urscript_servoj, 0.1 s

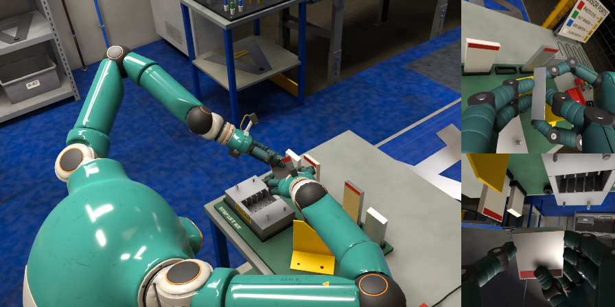R joints 104 74 -82 127 -104 20 100, 470 0 192, 34 81 -49, -94 29 -18, 52, tips 0 -34 145, 12 36 147, -12 36 147. L joints -51 141 79 130 -133 31 21, 468 29 216, 60 -61 -52, -34 -78 52, 8, tips 0 13 144, 12 -12 146, -12 -12 146. Torso joints 440. Base. Camera -90 -722 1038, 37 67 -64, 84 -54 -8
servoj([1.8072, 1.2963, -1.4257, 2.2123, -1.8094, 0.3482, 1.7458]) # right
rq_move(149) # right
set_thumb([0.000, -0.034, 0.145]) # right
set_index([0.012, 0.036, 0.147]) # right
set_middle([-0.012, 0.036, 0.147]) # right
servoj([-0.8949, 2.4676, 1.3711, 2.2723, -2.3195, 0.5484, 0.3695]) # left
rq_move(240) # left
set_thumb([0.000, 0.013, 0.144]) # left
set_index([0.012, -0.012, 0.146]) # left
set_middle([-0.012, -0.012, 0.146]) # left
set_torso([0.440])
set_base([0.000, 0.000, 0.0000])

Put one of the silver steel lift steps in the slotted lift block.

servoj([1.8067, 1.2966, -1.4254, 2.2125, -1.8082, 0.3477, 1.7458]) # right
rq_move(144) # right
set_thumb([0.000, -0.036, 0.145]) # right
set_index([0.012, 0.037, 0.146]) # right
set_middle([-0.012, 0.037, 0.147]) # right
servoj([-0.8949, 2.4658, 1.3719, 2.2741, -2.3195, 0.5465, 0.3700]) # left
rq_move(255) # left
set_thumb([0.000, -0.014, 0.128]) # left
set_index([0.012, 0.010, 0.135]) # left
set_middle([-0.012, 0.010, 0.135]) # left
